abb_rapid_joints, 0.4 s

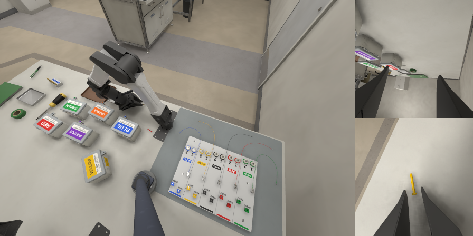R joints 6 23 113 70 106 -30, 267 -348 23, -38 -32 -87, -64 77 -1, 23. L joints -1 -48 125 61 73 -21, 240 268 185, 63 -28 -72, 43 90 2, 75. Camera -130 -58 627, 22 -43 -88, -89 -46 0
T_ROB_R: MoveAbsJ [5.9,22.6,113.3,69.7,106.5,-29.9], vmax, fine, tool0;
T_ROB_R: g_MoveTo 22.7;
T_ROB_L: MoveAbsJ [-1.0,-47.6,125.4,61.0,72.9,-20.6], vmax, fine, tool0;
T_ROB_L: g_MoveTo 75.0;

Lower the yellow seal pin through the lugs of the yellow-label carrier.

T_ROB_R: MoveAbsJ [6.1,24.1,113.9,68.4,106.5,-29.7], vmax, fine, tool0;
